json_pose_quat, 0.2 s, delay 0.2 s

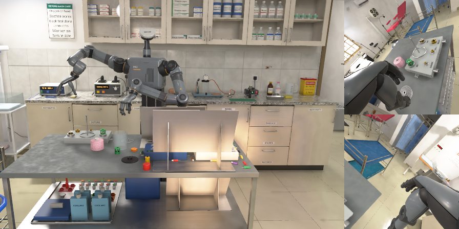R 439 -482 292, -1 0 -100, 39 -92 -1, 96, tips 17 -13 122, 29 106 123, 6 107 125, -18 107 121. L 415 -32 178, 0 0 -100, -95 31 0, 42, tips 16 -17 124, 26 -76 125, 6 -76 124, -13 -40 66. Base. Camera 2264 760 656, -94 -23 -24, -24 97 2
{"right": {"position": [0.439, -0.482, 0.292], "rotation": [0.003, -0.980, -0.198, 0.006], "gripper": 0.096, "thumb": [0.017, -0.013, 0.122], "index": [0.029, 0.106, 0.123], "middle": [0.006, 0.107, 0.125], "ring": [-0.018, 0.107, 0.121]}, "left": {"position": [0.415, -0.032, 0.178], "rotation": [0.001, -0.586, 0.811, 0.000], "gripper": 0.042, "thumb": [0.016, -0.017, 0.124], "index": [0.026, -0.076, 0.125], "middle": [0.006, -0.076, 0.124], "ring": [-0.013, -0.040, 0.066]}, "base": [0.000, 0.000, 0.000]}

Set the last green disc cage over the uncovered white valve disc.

{"right": {"position": [0.439, -0.482, 0.287]}, "left": {"position": [0.415, -0.032, 0.174], "rotation": [0.001, -0.585, 0.811, 0.002], "index": [0.027, -0.076, 0.125]}}
